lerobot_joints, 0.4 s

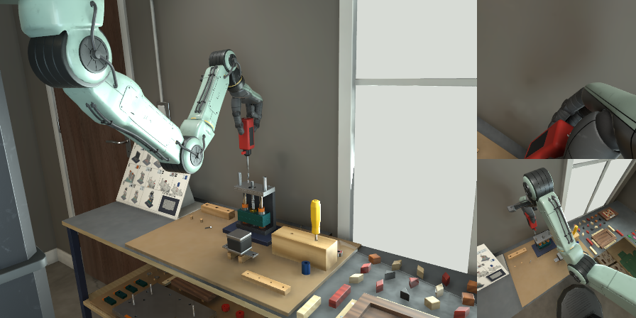R joints -18 44 95 -7 -103 8, 732 212 382, -1 0 -100, 99 12 -1, 36, tips 17 27 148, 30 81 150, 8 83 150, -14 52 67. Torso joints 734. Base. Camera -233 -786 641, 66 71 -26, 72 -69 -6
{"j1.pos": -18.4, "j2.pos": 43.6, "j3.pos": 95.2, "j4.pos": -6.9, "j5.pos": -102.6, "j6.pos": 8.1, "grip.pos": 31, "thumb_x.pos": 16.6, "thumb_y.pos": 27.1, "thumb_z.pos": 148.4, "index_x.pos": 30.2, "index_y.pos": 80.9, "index_z.pos": 149.9, "middle_x.pos": 8.2, "middle_y.pos": 83.0, "middle_z.pos": 150.3, "ring_x.pos": -14.2, "ring_y.pos": 52.2, "ring_z.pos": 67.4, "t1.pos": 734.1, "forward.pos": 0.0, "left.pos": 0.0, "turn_left.pos": 0.0}

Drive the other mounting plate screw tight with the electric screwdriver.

{"j1.pos": -18.4, "j2.pos": 43.0, "j3.pos": 95.3, "j4.pos": -6.9, "j5.pos": -102.0, "j6.pos": 8.2, "grip.pos": 18, "thumb_x.pos": 19.6, "thumb_y.pos": 58.9, "thumb_z.pos": 138.6, "index_x.pos": 28.6, "index_y.pos": 66.5, "index_z.pos": 145.8, "middle_x.pos": 7.6, "middle_y.pos": 65.9, "middle_z.pos": 143.3, "ring_x.pos": -14.3, "ring_y.pos": 52.3, "ring_z.pos": 67.4, "t1.pos": 734.2, "forward.pos": 0.0, "left.pos": 0.0, "turn_left.pos": 0.0}
